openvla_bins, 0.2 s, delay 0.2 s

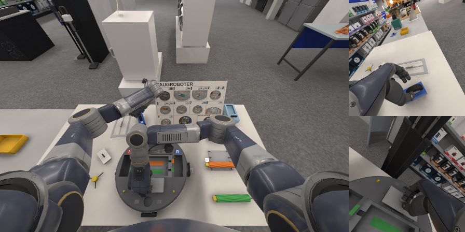R -106 282 477, 0 62 79, -1 79 -62, 1, tips 15 39 124, 23 55 125, 6 55 125, -10 43 56, -22 42 51. L -227 -23 736, -10 40 91, 92 -30 24, 32, tips 15 -23 125, 24 -70 125, 7 -70 125, -10 -40 66, -22 -39 60. Base. Head 0 52. Camera 666, 0 -61 -79

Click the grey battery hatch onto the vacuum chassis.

128 130 130 130 128 128 2 128 128 128 128 128 128 128 128 128 128 128 128 128 128 128 128 128 128 128 128 128 85 128 128 128 128 128 128 128 128 128 128 128 128 128 128 128 128 128 128 128 128
